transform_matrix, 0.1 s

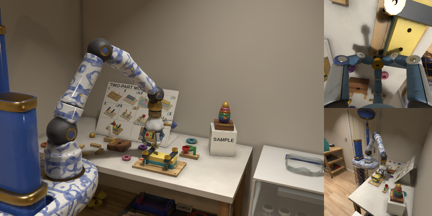R 442 -208 66, 0 1 -100, -96 30 0, 22, tips 0 -20 131, 16 9 131, -16 9 131. Base. Camera -926 -797 708, 89 36 -29, 39 -92 4
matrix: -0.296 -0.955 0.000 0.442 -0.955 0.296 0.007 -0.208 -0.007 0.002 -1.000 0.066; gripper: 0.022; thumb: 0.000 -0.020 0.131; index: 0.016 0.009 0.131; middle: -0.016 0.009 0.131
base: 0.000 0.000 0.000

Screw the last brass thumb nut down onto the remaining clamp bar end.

matrix: -0.275 -0.961 0.000 0.442 -0.961 0.275 0.007 -0.208 -0.007 0.002 -1.000 0.067; gripper: 0.019; index: 0.016 0.008 0.131
